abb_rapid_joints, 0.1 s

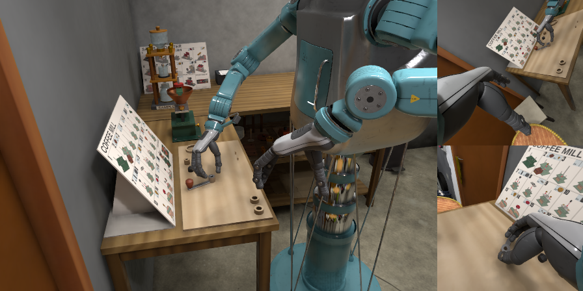R joints 44 36 -81 95 33 -32 58, 422 -49 45, -16 38 -91, 93 37 -1, 35, tips 15 21 125, 24 72 125, 7 71 126. L joints 117 111 -126 138 74 -49 0, 309 350 241, 0 0 -100, -86 50 0, 96, tips 15 12 123, 21 -106 124, 4 -106 125. Torso joints 390. Base. Camera 509 822 588, -12 -88 -46, -99 16 -5
T_ROB_R: MoveAbsJ [44.3,36.1,-80.6,94.9,33.1,-31.9,58.3], vmax, fine, tool0;
T_ROB_R: g_MoveTo 35.3;
T_ROB_R: Set_thumb [15.0,21.5,124.7];
T_ROB_R: Set_index [23.7,72.2,125.3];
T_ROB_R: Set_middle [6.6,71.3,125.6];
T_ROB_L: MoveAbsJ [116.7,111.0,-125.7,138.1,73.9,-49.4,-0.1], vmax, fine, tool0;
T_ROB_L: g_MoveTo 96.0;
T_ROB_L: Set_thumb [15.1,12.0,123.1];
T_ROB_L: Set_index [21.2,-105.6,124.2];
T_ROB_L: Set_middle [4.1,-106.2,125.3];
Set_torso [390.0];
Set_base [0.0,0.0,0.0];

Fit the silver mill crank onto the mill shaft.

T_ROB_R: MoveAbsJ [43.1,34.8,-80.8,91.6,32.4,-29.4,57.5], vmax, fine, tool0;
T_ROB_R: g_MoveTo 25.9;
T_ROB_R: Set_thumb [15.0,26.5,124.7];
T_ROB_R: Set_index [23.7,67.1,125.3];
T_ROB_R: Set_middle [6.6,65.3,125.6];
